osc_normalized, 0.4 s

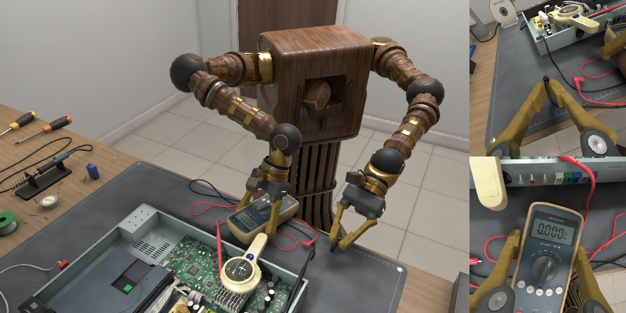R 531 -342 25, 18 -37 -91, -91 -42 -1, 88. L 650 -187 43, 48 -72 -50, -83 -56 1, 6. Camera 1122 -504 644, -80 16 -58, 22 97 -3

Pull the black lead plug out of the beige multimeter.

[0.000, 0.000, 0.000, 0.000, 0.000, 0.000, -0.58, 0.011, -0.004, -0.073, -0.007, -0.004, 0.000, 0.52]
